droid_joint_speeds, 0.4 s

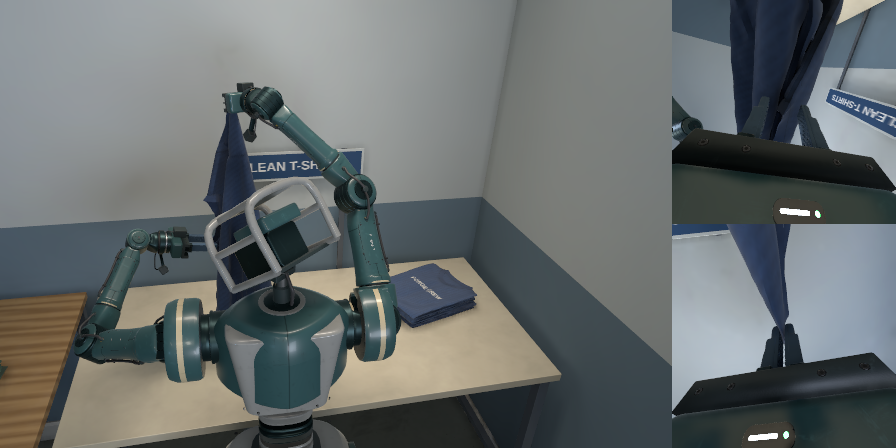R joints 141 -1 -73 47 -106 68 -142, 512 80 1692, 91 38 -17, -39 92 1, 5. L joints 49 48 -24 95 121 -68 -48, 511 166 1260, 21 -96 -20, 98 21 1, 41. Torso joints 502. Base. Camera -892 84 2045, 87 -19 -46, -19 -98 3

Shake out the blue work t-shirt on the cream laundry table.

[0.00, 0.00, 0.00, 0.00, 0.00, 0.00, 0.00, 0.97, 0.00, 0.00, 0.00, 0.00, 0.00, 0.00, 0.00, 0.75, 0.000, 0.000, 0.000, 0.000]
